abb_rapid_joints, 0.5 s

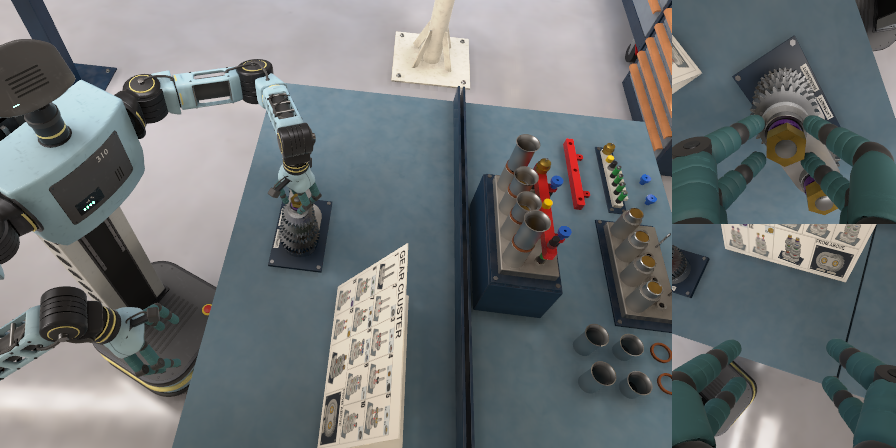R joints 76 61 -47 110 91 -91 96, 502 -218 1165, 37 34 -86, 66 -75 -1, 70, tips 19 -43 130, 19 43 131, -19 43 131, -19 -42 131. L joints 87 52 -72 95 89 -105 35, 497 254 1071, -1 0 -100, -99 15 1, 31, tips 18 23 131, 19 -24 131, -19 -24 131, -19 23 131. Torso joints 728. Base. Camera 930 -373 2113, -25 49 -83, 87 50 3
T_ROB_R: MoveAbsJ [75.8,61.1,-47.0,110.3,91.3,-90.6,95.7], vmax, fine, tool0;
T_ROB_R: g_MoveTo 69.7;
T_ROB_R: Set_thumb [18.6,-42.9,130.4];
T_ROB_R: Set_index [18.6,43.0,130.9];
T_ROB_R: Set_middle [-18.6,42.6,130.9];
T_ROB_R: Set_ring [-18.6,-42.4,130.8];
T_ROB_L: MoveAbsJ [86.7,51.5,-72.4,95.1,89.4,-105.4,34.7], vmax, fine, tool0;
T_ROB_L: g_MoveTo 31.2;
T_ROB_L: Set_thumb [18.4,23.5,131.2];
T_ROB_L: Set_index [18.6,-24.0,131.0];
T_ROB_L: Set_middle [-18.6,-23.9,131.1];
T_ROB_L: Set_ring [-18.6,23.2,130.9];
Set_torso [728.1];
Set_base [0.0,0.0,0.0];

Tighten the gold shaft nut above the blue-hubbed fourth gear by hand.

T_ROB_R: MoveAbsJ [75.7,61.1,-47.0,110.3,91.3,-90.5,95.7], vmax, fine, tool0;
T_ROB_R: g_MoveTo 70.1;
T_ROB_R: Set_thumb [18.6,-43.6,130.4];
T_ROB_R: Set_index [18.6,43.9,130.9];
T_ROB_R: Set_middle [-18.6,42.4,130.9];
T_ROB_R: Set_ring [-18.6,-43.5,130.8];
T_ROB_L: MoveAbsJ [86.5,51.9,-72.2,95.4,89.4,-105.0,107.7], vmax, fine, tool0;
T_ROB_L: g_MoveTo 31.1;
T_ROB_L: Set_thumb [18.4,23.3,131.2];
T_ROB_L: Set_index [18.6,-23.9,131.0];
T_ROB_L: Set_middle [-18.6,-24.1,131.4];
T_ROB_L: Set_ring [-18.6,23.1,131.0];
Set_base [0.1,0.0,0.0];
